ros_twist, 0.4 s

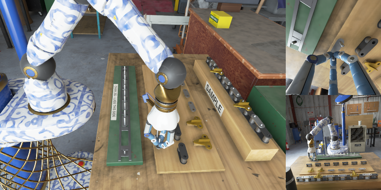R 480 -234 49, 0 1 -100, 100 2 0, 3, tips 0 -10 146, 8 4 147, -8 4 146. Base. Camera 382 -628 533, 7 79 -60, 100 -5 5

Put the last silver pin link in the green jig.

twist: {linear: {x: -0.179, y: 0.027, z: 0.025}, angular: {x: 0.11, y: 0.00, z: 0.00}}
gripper: {position: 0.000}
thumb: {thumb_x: 0.000, thumb_y: 0.000, thumb_z: 0.000}
index: {index_x: 0.000, index_y: 0.000, index_z: 0.000}
middle: {middle_x: 0.000, middle_y: 0.000, middle_z: 0.000}
cmd_vel: {linear: {x: 0.000, y: 0.000}, angular: {z: 0.000}}
